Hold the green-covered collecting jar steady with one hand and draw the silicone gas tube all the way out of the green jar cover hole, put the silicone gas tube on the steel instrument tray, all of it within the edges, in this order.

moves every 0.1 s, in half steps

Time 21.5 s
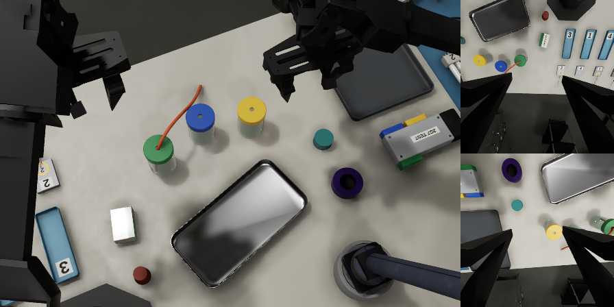C567 R531686359502600500408502460066 L452652330500600499408499461066

R502476499501500506500 L499492498504500500500
R499474498502496508500 L499494498503504498500
R493472495507490512495 L500498496504508495500
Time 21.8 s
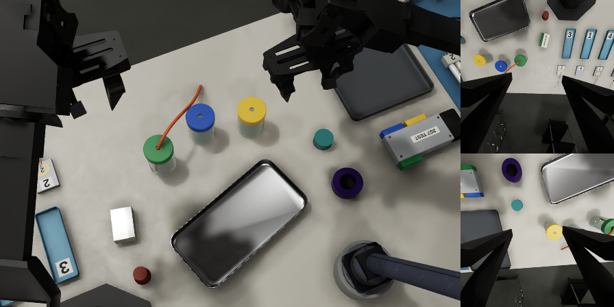C567 R531686359502600500408502460066 L452652330500600499408499461066

R483472491515482517500 L500504496505516493500
R471474487522472522497 L498512497507522489500
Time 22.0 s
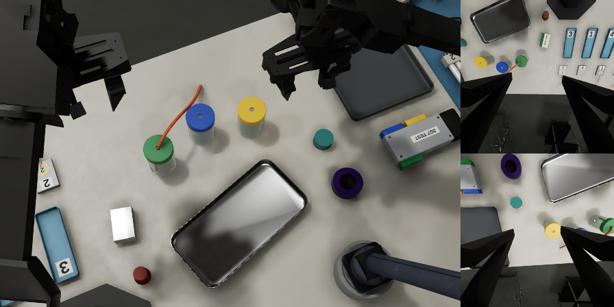C567 R529686360499600503410501457061 L452653330501600498407501464066

R467478483527466522500 L499516498508528486500
R462478483529462522500 L500520500509532483500
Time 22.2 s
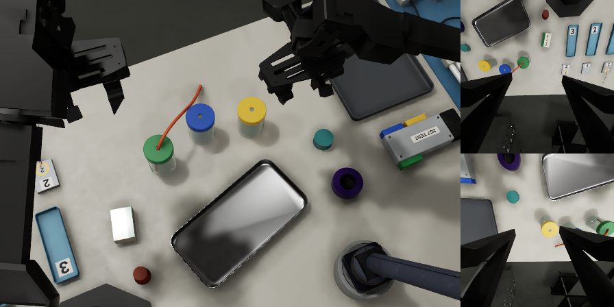C567 R527686359495599509414500449058 L452655330504600499404504472066

R461478486530462524500 L501522502509532483500
R461476488532460523495 L501524502510532482500
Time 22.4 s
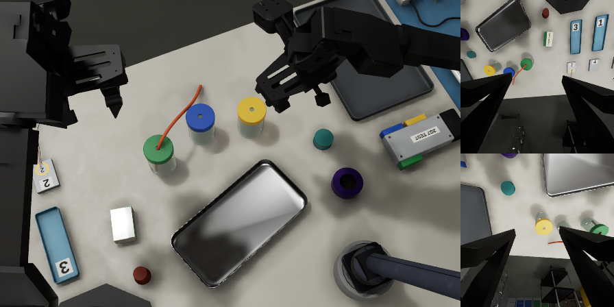C567 R523688358490598516420501441058 L452657331509600500402508481066

R463476489531460521500 L501524502513532483500
R463470489533460520497 L501524502513532483500
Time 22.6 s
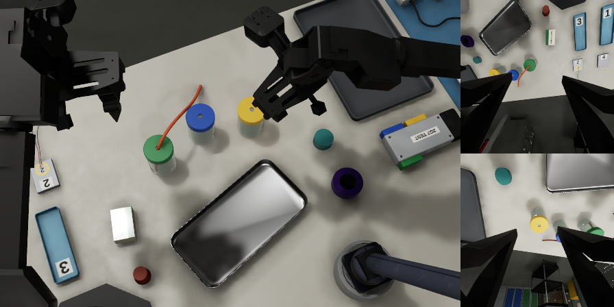C567 R520690358484596522426504432053 L452660331513599500401513490066

R463466489533460520500 L502524503515532482500
R464464491533460520500 L502524503515530482500
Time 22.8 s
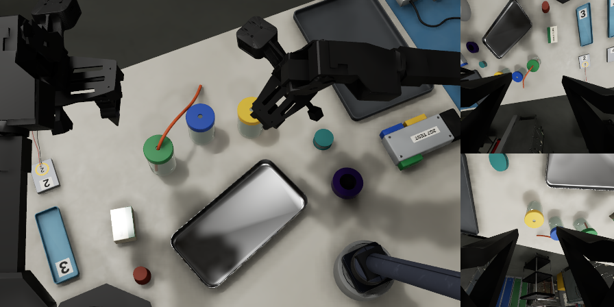C567 R517691357479594528434508425050 L453663332518598502402518500066

R464464491532460518500 L503526505517530481500
R463464492533460517495 L503526505517528481500
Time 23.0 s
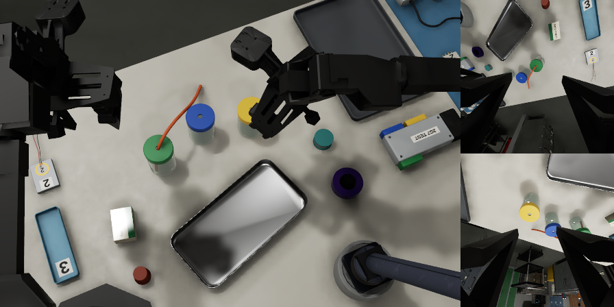C567 R514692356473590533442513419050 L453666332523597503403522509066

R463462492533460517500 L503528505519528482500
R461462493535458516497 L502530503519528482500
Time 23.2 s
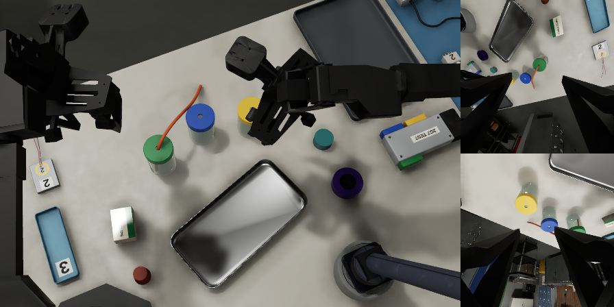C567 R511693356468587538451519415045 L453669333528596504405527517066

R461464497534458515500 L502532503522528482500
R461468504535460512500 L503532505524526481500
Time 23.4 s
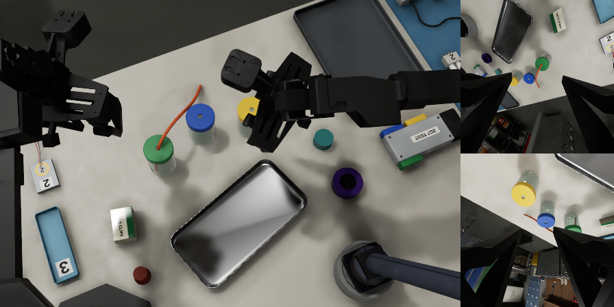C567 R508694356462582542460526412042 L453672333533594506408530526066

R462476511536462509500 L504534507524526481500
R461484513536462507495 L507536508524524481500
